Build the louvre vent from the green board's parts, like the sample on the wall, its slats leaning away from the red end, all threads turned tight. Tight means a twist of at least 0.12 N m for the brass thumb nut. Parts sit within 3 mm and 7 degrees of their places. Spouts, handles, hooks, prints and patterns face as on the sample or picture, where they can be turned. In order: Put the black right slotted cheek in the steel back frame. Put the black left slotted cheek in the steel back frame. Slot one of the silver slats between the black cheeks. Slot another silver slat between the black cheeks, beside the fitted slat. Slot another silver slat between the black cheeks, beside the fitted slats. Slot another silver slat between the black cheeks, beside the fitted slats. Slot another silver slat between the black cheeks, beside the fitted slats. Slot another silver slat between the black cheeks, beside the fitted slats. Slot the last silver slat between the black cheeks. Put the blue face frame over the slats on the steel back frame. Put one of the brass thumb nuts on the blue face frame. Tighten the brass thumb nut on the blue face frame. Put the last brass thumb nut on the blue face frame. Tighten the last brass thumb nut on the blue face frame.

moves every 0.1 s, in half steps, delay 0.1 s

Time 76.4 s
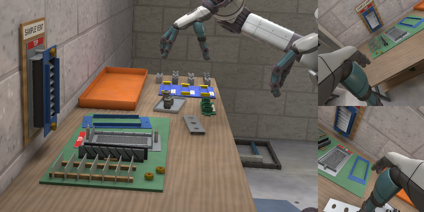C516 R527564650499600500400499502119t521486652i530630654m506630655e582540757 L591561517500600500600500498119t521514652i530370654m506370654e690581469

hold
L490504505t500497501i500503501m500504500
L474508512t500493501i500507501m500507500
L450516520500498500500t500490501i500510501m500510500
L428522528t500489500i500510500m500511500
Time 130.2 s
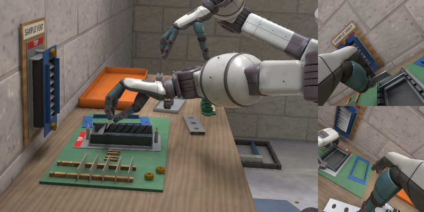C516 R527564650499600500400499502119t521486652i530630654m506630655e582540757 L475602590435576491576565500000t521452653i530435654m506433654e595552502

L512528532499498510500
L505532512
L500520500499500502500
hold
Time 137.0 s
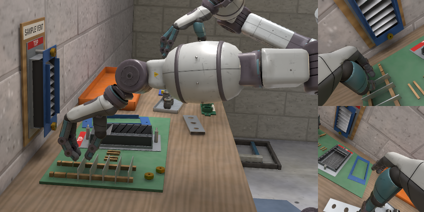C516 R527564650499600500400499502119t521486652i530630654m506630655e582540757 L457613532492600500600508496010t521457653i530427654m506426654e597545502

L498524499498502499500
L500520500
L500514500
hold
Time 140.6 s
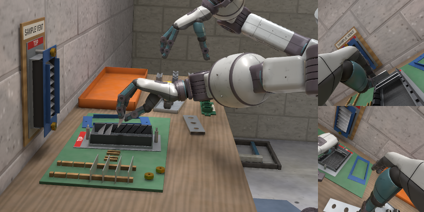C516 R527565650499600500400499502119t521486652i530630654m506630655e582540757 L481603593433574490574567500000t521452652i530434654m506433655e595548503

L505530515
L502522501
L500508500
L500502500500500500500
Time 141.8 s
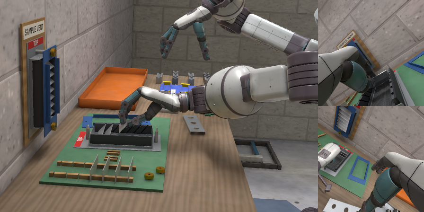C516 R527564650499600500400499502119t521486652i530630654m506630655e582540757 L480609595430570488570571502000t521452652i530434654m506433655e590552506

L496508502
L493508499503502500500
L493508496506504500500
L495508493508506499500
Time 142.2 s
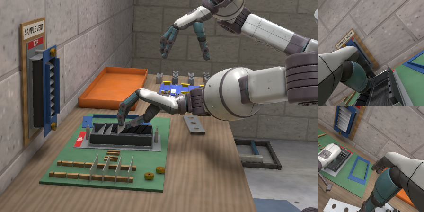C516 R527564650499600500400499502119t521486652i530630654m506630655e582540757 L479611595430570490571571502000t521452652i529434655m506434654e590553506

L495506493508506499500
L494506495507506501500
L493506499
L494508500
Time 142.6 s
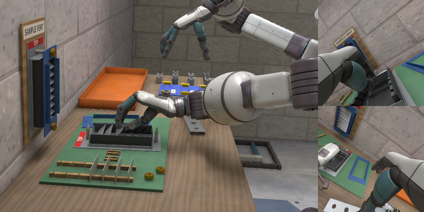C516 R527564650499600500400499502119t521486652i530630654m506630655e582540757 L477613595429570496570571502000t521452652i529434655m506434654e592555504

L494508500
L493508499
L493508499
L494508500
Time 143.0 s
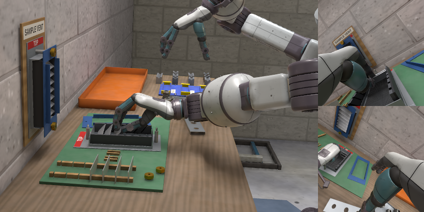C516 R527564650499600500400499502119t521486652i530630654m506630655e582540757 L476614595429571496570571502000t521452652i529434655m506434654e591556504

L494508500
L494506500
L496504499
hold
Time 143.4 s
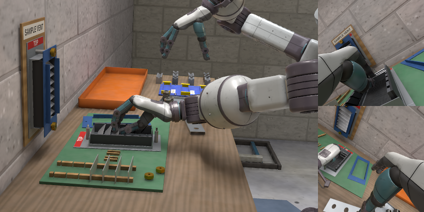C516 R527564650499600500400499502119t521486652i530630654m506630655e582540757 L475616595429570496570571502000t521452652i529434655m506434654e591557505

L500500500
hold
Lt500492498i500505498m500503498
Lt500497499i500502499m500501499
Lt500501500i500499500m500499500
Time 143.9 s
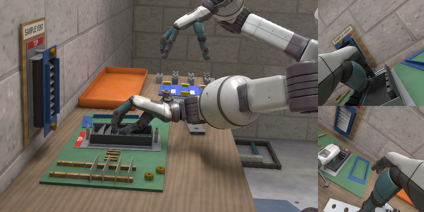C516 R527564650499600500400499502119t521486652i530630654m506630655e582540757 L475616595429570496570571502000t521452653i529434655m506433654e591557505

hold
Lt500501500i500499500m500499500
Li500499500m500499500
Lt500502500i500497500m500497500
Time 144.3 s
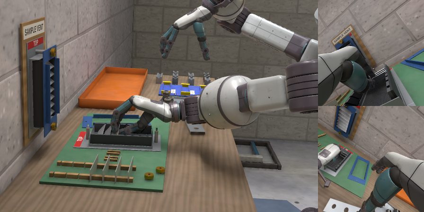C516 R527564650499600500400499502119t521486652i530630654m506630655e582540757 L475616595429570496570571502002t521454653i529432655m506432654e591557505

Lt500504500i500496500m500496500
hold
Li500496500m500497500
Lm500498500
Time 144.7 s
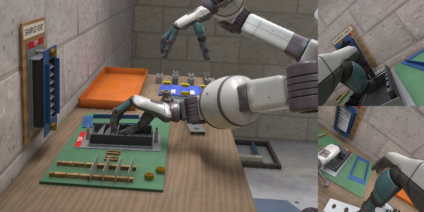C516 R527564650499600500400499502119t521486652i530630654m506630655e582540757 L475616595429570496570571502010t521457653i529428655m506427654e591557505

hold
hold
L507484501
L513466498
L513448479499502492500
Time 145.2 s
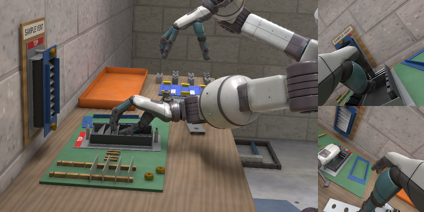C516 R527565650500600500400500502119t521486652i530630654m506630655e582540757 L476613595429570496570571502011t521458653i529426655m506427654e592555504

L508446454500502482500
L493460425501502472500
L478484404501504466500
L467494395500506463500
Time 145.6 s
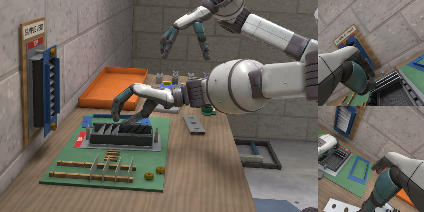C516 R527564650499600500400499502119t521486652i530630654m506630655e582540757 L476605583441581497581559501011t521458653i529426655m506427654e603546497

L467496395502504462500
L469494401500504463500e520454501
L469492404501504466500e509468505
L469494404501504466500e499498502
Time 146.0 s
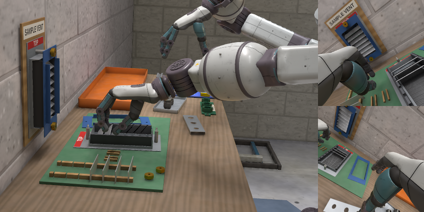C516 R527564650499600500400499502119t521486652i530630654m506630655e582540757 L470605560465594499594535498011t521458653i529426655m506427654e608538496

L471498403501504466500e489512504
L474512417501504469500e481514510
L480526438500502476500e475516513
L488536463499502486500
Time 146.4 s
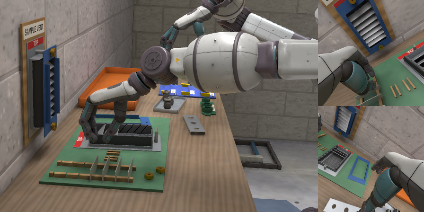C516 R527565649499600500400499502119t521486652i530630654m506630655e582540757 L466606541488599501599512496011t521458653i529426655m506427654e604541498

L495536485
L501528496498500499500
L501512498
hold
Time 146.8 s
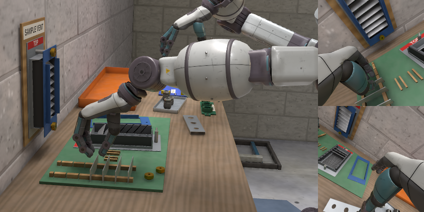C516 R527564650499600500400499502119t521486652i530630654m506630655e582540757 L465613538493600501600507495011t521458653i529426655m506427654e603543498

hold
L500510500
L500520500
L500526500
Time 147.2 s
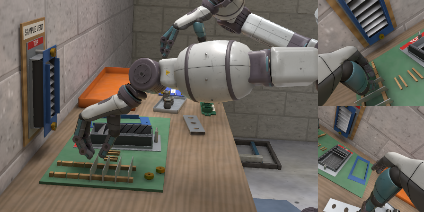C516 R527564650499600500400499502119t521486652i530630654m506630655e582540757 L465615538493600500600507495011t521458653i529426655m506427654e602544498

L500522500498500499500
L500514500
hold
hold
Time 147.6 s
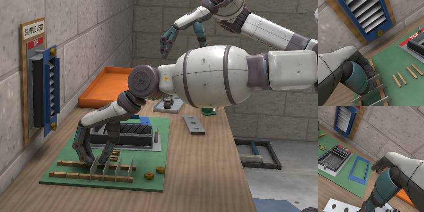C516 R527564650499600500400499502119t521486652i530630654m506630655e582540757 L465618537493600500600507495011t521458653i529426655m506427654e602544498

Lt501499500i500502500m500502500
Lt501496500i500505500m500505500
hold
Li500505500m500505500
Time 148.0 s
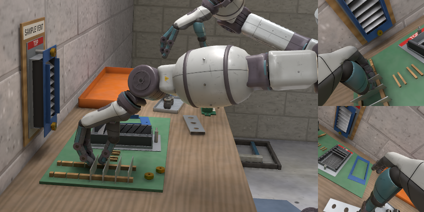C516 R527564650499600500400499502119t521486652i530630654m506630655e582540757 L465618537493600500600507495004t522455653i529430655m506430655e602544498

Lt500497501i500505500m500505500
Li500505500
Lm499500500
Lt500496498i500503498m500501498
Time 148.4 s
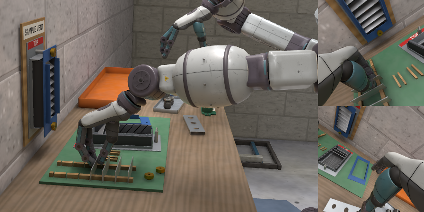C516 R527564650499600500400499502119t521486652i530630654m506630655e582540757 L465618538493600500600507495000t522454654i529434655m506433655e602544499

Lt501492496i500505497m500503498
Lt501489496i500508497m500505498
hold
hold
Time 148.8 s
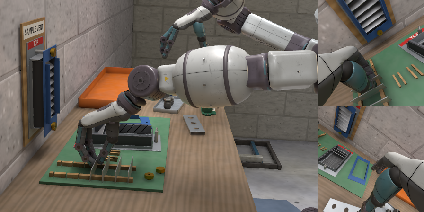C516 R527564650499600500400499502119t521486652i530630654m506630655e582540757 L465618537493600500600507495000t522452653i530435655m505434654e602544499

hold
Lm501503498
hold
L500498500
L500482500
L500462503
L505438510500500503500
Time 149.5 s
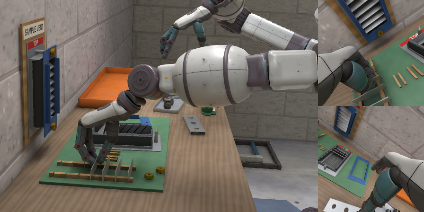C516 R527565650499600500400499502119t521486652i530630654m506630655e582540757 L465614538493600500600507495000t522452653i530435655m506434654e602543499

L510428522499498507500
L522446554498496517500
L536476587496496526500e527480487
L544496602495496530500e520496486
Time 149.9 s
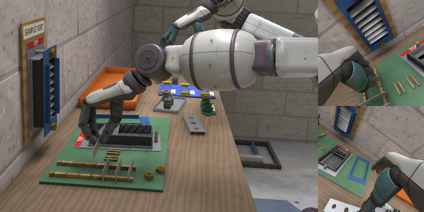C516 R527564650499600500400499502119t521486652i530630654m506630655e582540757 L469603549481598498598519497000t522452653i530435655m506434654e607537497

L543500603496496531500e509508489
L540504604499498531500e497520495
L540504604498498533500
L541504602496496531500
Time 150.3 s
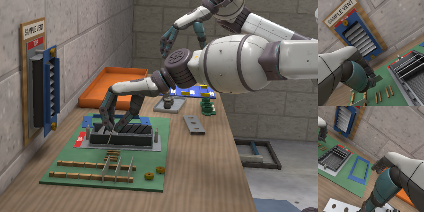C516 R527564650500600500400500502119t521486652i530630654m506630655e582540757 L476602568461592495592539499000t522452653i530435655m506434654e607540496

L540502604496496531500
L538504602496496531500
L536506595498496530500
L528514577497496524500
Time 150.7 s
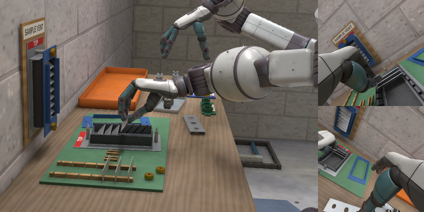C516 R527564650499600500400499502119t521486652i530630654m506630655e582540757 L483602590440580492580560500000t522452653i530435655m506434654e598544502

L519520557498496517500
L511528533499498510500
L505532512499500504500
L502522501499500502500
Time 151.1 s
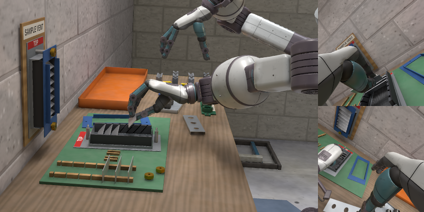C516 R527564650499600500400499502119t521486652i530630654m506630655e582540757 L487607601431572490572569501000t522452653i530435655m506434654e591548508

L500508500
hold
hold
hold
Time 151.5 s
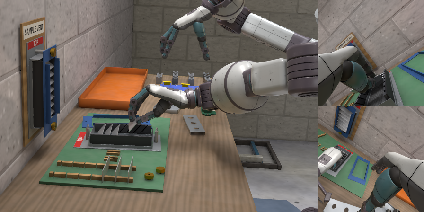C516 R527564650499600500400499502119t521486652i530630654m506630655e582540757 L487608601431572490572569501000t522452653i530435655m506434654e590548508

L497502500
L493502502501500498500m500502499
L492506503
L493508502
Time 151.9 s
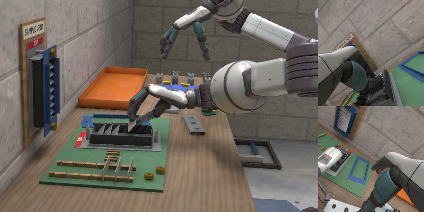C516 R527564650499600500400499502119t521486652i530630654m506630655e582540757 L486608601432572490572569501000t522452653i530435655m506434654e590548508

L493508502
L493508502
L494508500
L496508499503502500500
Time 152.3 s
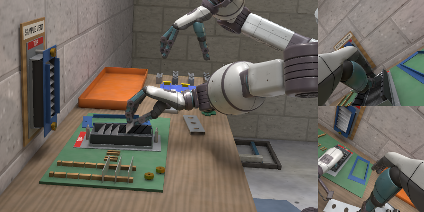C516 R527564650499600500400499502119t521486652i530630654m506630655e582540757 L484610602432572490573569501000t522452653i530435655m506434654e588549509

L495506496506506500500
L495506493508508499500
L494506495508506499500
L494506498507504501500
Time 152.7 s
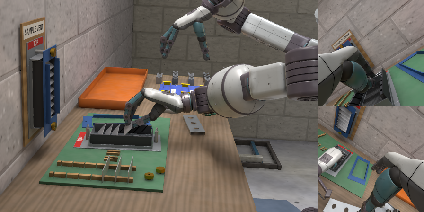C516 R527564650499600500400499502119t521486652i530630654m506630655e582540757 L484612601432573496573568501000t522452653i530435655m506434654e591551506

L494506498
L493508499
L493508499
L494508500
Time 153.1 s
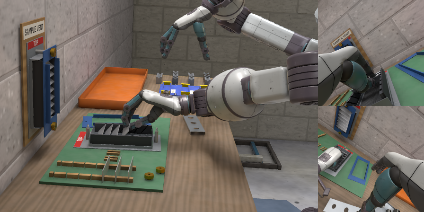C516 R527564650499600500400499502119t521486652i530630654m506630655e582540757 L482613601431573498573569502000t522452653i530435655m506434654e590553506

L494508500
L494508500
L494506500
L494506500
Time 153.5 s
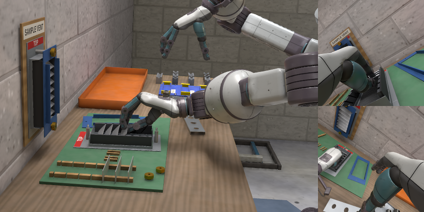C516 R527564650499600500400499502119t521486652i530630654m506630655e582540757 L481615601431573498573569502000t522452653i530435655m506434654e590554507

hold
L498502499
hold
hold
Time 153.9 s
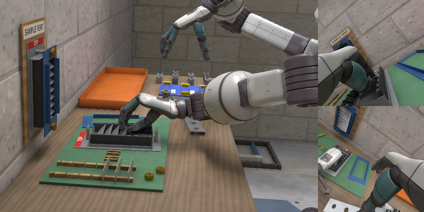C516 R527564650499600500400499502119t521486652i530630654m506630655e582540757 L480616601431573498573569502000t522452653i530435655m506434654e589554507

Lt501492498i500506498m500502500
Lt500497499i500502499m500501500
Lt500501500i500499500m500500499
Lm500499499
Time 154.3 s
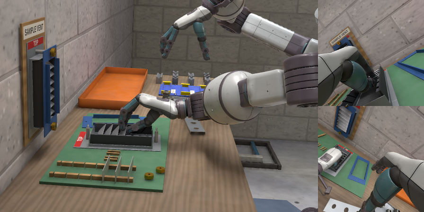C516 R527564650499600500400499502119t521486652i530630654m506630655e582540757 L480616601431573498573569502000t522454653i530434655m506433654e589554507

Lt500501500i500499500
Li500499500m500498500
Lt500503500i500497500m500497501
Lt500505500i500494500m500495501
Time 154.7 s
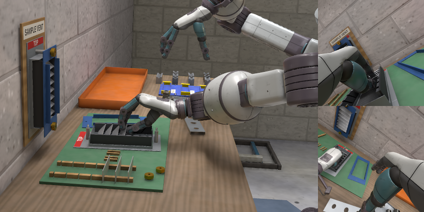C516 R527564650499600500400499502119t521486652i530630654m506630655e582540757 L480616601431573498573569502004t522456653i530432655m506430654e589554507

Li500494500m500495500
Lt500502500
Lt500499500
Lt500499500
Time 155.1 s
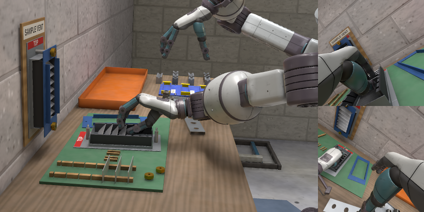C516 R527564650499600500400499502119t521486652i530630654m506630655e582540757 L480616601431573498573569502011t522458653i530427655m506426654e589554507

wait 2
L506486500
L513468498
L516450485500502494500
L513444466499502489500
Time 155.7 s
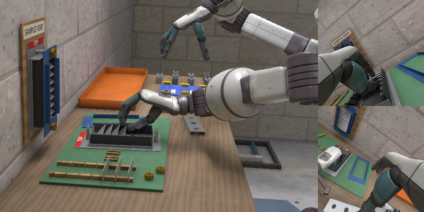C516 R527565650500600500400500502119t521486652i530630654m506630655e582540757 L483608599433574499574567501011t522458653i530426655m506426654e593550505

L500460436499502480500
L485482410500504473500
L477494398501504469500e560478459
L476496397499504467500e550476470
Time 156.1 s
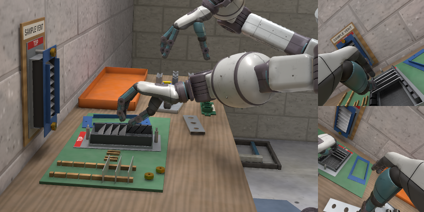C516 R527564650499600500400499502119t521486652i530630654m506630655e582540757 L481605582447585499585553499011t521458653i530426655m506426654e605544496

L476494400499504467500
L476494400501502469500
L476494400499502470500
L476496400498502469500e510468506
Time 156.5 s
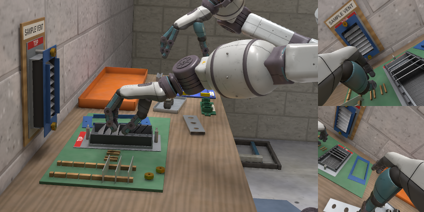C516 R527564650499600500400499502119t521486652i530630654m506630655e582540757 L476604557471596500596529497011t521458653i530426655m506426654e612537494

L475498401498502469500e501480508
L477502408499502470500e493494508
L482516426498502477500e486506507
L488532450500502484500
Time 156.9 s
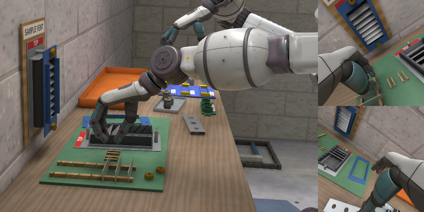C516 R527564650499600500400499502119t521486652i530630654m506630655e582540757 L473606541488599500599512495011t521458653i530426655m506426654e611535495

L495538475499502492500
L499534492
L500520500
hold
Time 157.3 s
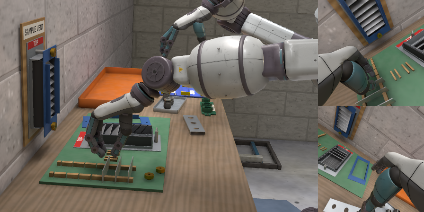C516 R527564650499600500400499502119t521486652i530630654m506630655e582540757 L473612537492600500600508494011t521458653i530426655m506426654e609538495

L500500500
hold
L500502500
L500510500
L500520500500498497500
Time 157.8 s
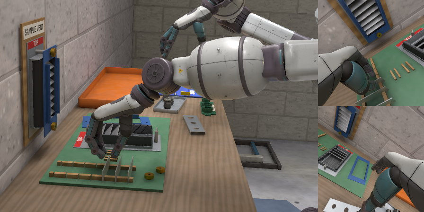C516 R527564650499600500400499502119t521486652i530630654m506630655e582540757 L473613537492600500600508494011t521458653i530426655m506426654e609538495

L498524499
L498522499
L500514500
hold
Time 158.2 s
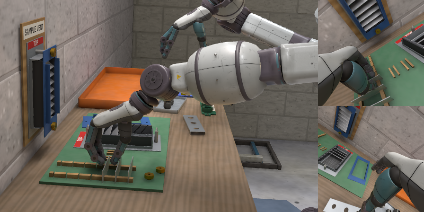C516 R527564650499600500400499502119t521486652i530630654m506630655e582540757 L473618537493600500600507495011t521458653i530426655m506426654e607539496

hold
Lt500498500i500503500m500501501
Lt500495500i500506500m500504501
Lt500495500i500506500m500505500
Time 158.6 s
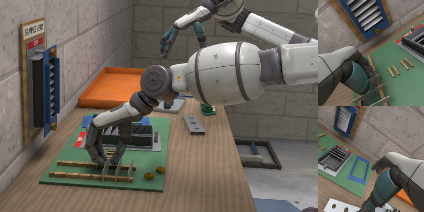C516 R527564650499600500400499502119t521486652i530630654m506630655e582540757 L473618537493600500600507495008t522456653i530429655m506427655e608539496

Lt500495500i500507500m500506500
Lt500495500m500506500
Lt500499500i500503499m500502500
Lt500496498i499504498m500500499
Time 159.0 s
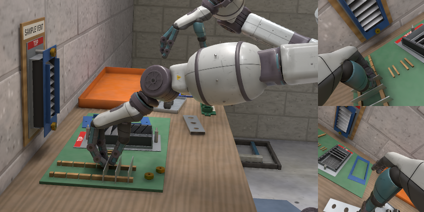C516 R527564650499600500400499502119t521486652i530630654m506630655e582540757 L473617537493600500600507495000t522453654i530434656m506433655e608539496

Lt501491496i499507497m500501498
Lt501488496i499508497m500502498
L500498500
L500482500i500509497m500503499
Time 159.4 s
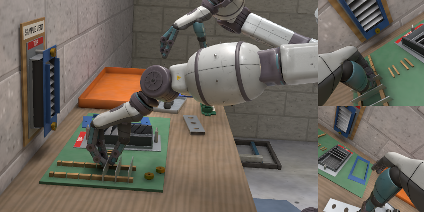C516 R527564650499600500400499502119t521486652i530630654m506630655e582540757 L473617537493600500600507495000t521451653i529434655m506433654e607539496

L500462500
L503438508499500504500
L509428524499498507500
L522446557497496516500
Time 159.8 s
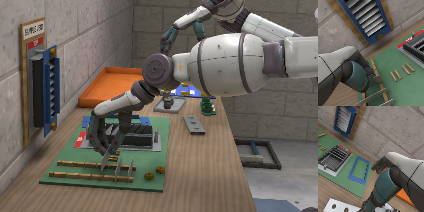C516 R527564650499600500400499502119t521486652i530630654m506630655e582540757 L474604540489599499599511496000t521451653i530435655m505432654e610535496

L533476587496496526500e520480496
L540496604498498530500e515496492
L538502605496498531500e502516491
L537502604496496531500e490524496
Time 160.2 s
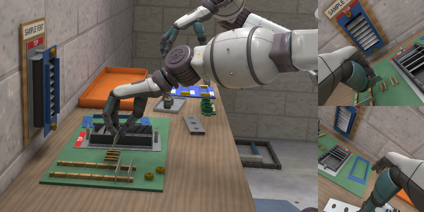C516 R527564650499600500400499502119t521486652i530630654m506630655e582540757 L481602562466594495594533498000t521451653i530435655m505432654e613533494

L537504604498496533500e478526504
L537504604498496533500
L537504604498496533500
L535504602496496531500
